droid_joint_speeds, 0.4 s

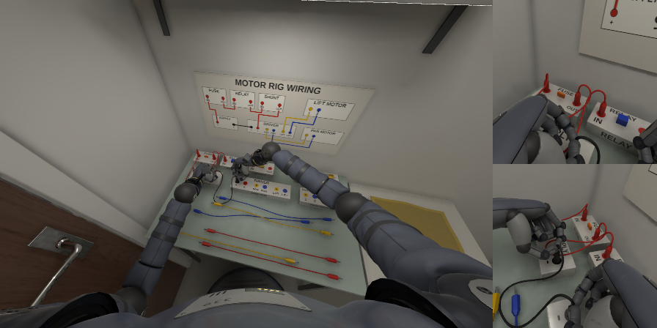R joints 43 17 -56 73 67 -57 6, 538 23 58, -35 30 -89, 77 63 -9, 0, tips 18 37 105, 19 51 106, 7 44 69, -10 41 62, -21 40 56. L joints 3 12 -18 101 2 -43 67, 567 120 62, 39 -57 -72, -87 -50 -8, 0, tips 18 -40 105, 19 -52 106, 7 -45 62, -10 -43 56, -22 -42 51. Torso joints 751. Base. Camera 119 -5 677, 63 -2 -78, -4 -100 0

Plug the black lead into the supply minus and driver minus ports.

[0.03, 0.06, 0.02, 0.17, -0.03, -0.08, 0.12, 1.00, 0.000, 0.000, 0.000, 0.000, 0.000, 0.000, 0.000, -0.001, 0.003, 0.000, 0.000, 0.005, 0.000, 0.000, 0.000, 0.00, 0.04, -0.01, 0.18, 0.00, -0.16, 0.03, 1.00, 0.000, 0.000, 0.000, 0.000, 0.000, 0.000, 0.000, 0.000, 0.000, 0.000, 0.000, 0.000, 0.000, 0.000, 0.000, 0.000, 0.000, 0.000, 0.000]
